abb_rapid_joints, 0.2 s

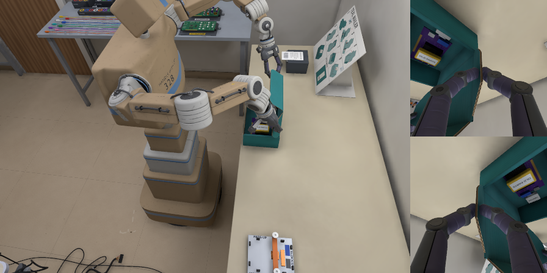R joints 114 25 -114 86 -52 12 21, 532 -154 981, 31 28 -91, -71 71 -2, 0, tips 0 -7 146, 0 7 146. L joints 112 26 -112 86 -54 11 19, 531 159 981, 31 -29 -91, 71 70 2, 0, tips 0 8 146, 0 -6 146. Torso joints 484. Base. Camera 457 -879 1822, -17 60 -78, 98 17 -9
T_ROB_R: MoveAbsJ [113.5,24.7,-114.5,86.2,-52.4,11.8,21.2], vmax, fine, tool0;
T_ROB_R: g_MoveTo 0.0;
T_ROB_R: Set_thumb [0.0,-7.3,145.9];
T_ROB_R: Set_index [0.0,6.6,146.0];
T_ROB_L: MoveAbsJ [112.0,26.5,-111.7,86.3,-54.3,10.9,18.9], vmax, fine, tool0;
T_ROB_L: g_MoveTo 0.0;
T_ROB_L: Set_thumb [0.0,8.5,145.7];
T_ROB_L: Set_index [0.0,-5.5,146.1];
Set_torso [484.2];
Set_base [0.0,0.0,0.0];

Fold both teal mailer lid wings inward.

T_ROB_R: MoveAbsJ [113.7,22.5,-112.4,90.4,-56.4,5.4,37.4], vmax, fine, tool0;
T_ROB_R: Set_thumb [0.0,8.7,137.6];
T_ROB_R: Set_index [0.0,-15.5,133.7];
T_ROB_L: MoveAbsJ [111.9,24.2,-109.4,90.6,-58.5,4.0,35.1], vmax, fine, tool0;
T_ROB_L: Set_thumb [0.0,-6.8,138.1];
T_ROB_L: Set_index [0.0,16.9,133.2];
Set_base [-0.1,-0.1,0.0];
